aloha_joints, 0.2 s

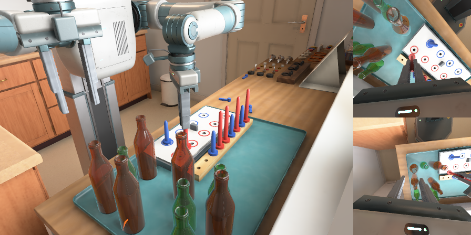R joints 103 66 -79 117 -74 108 -111, 484 -382 313, 0 0 -100, 26 97 0, 50. L joints 91 2 -90 91 -90 90 -41, 543 -113 155, 1 1 -100, -77 64 0, 12. Torso joints 713. Base. Camera 909 -606 498, -55 69 -47, 80 60 -5
[1.585, 0.040, -1.566, 1.597, -1.568, 1.578, -0.708, 0.09, 1.801, 1.147, -1.373, 2.034, -1.294, 1.891, -1.941, 0.39, 0.713, 0.000, 0.000, 0.000]

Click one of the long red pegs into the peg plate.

[1.579, 0.024, -1.567, 1.647, -1.566, 1.576, -0.643, 0.00, 1.801, 1.146, -1.374, 2.034, -1.294, 1.891, -1.940, 0.39, 0.713, 0.000, 0.000, 0.000]
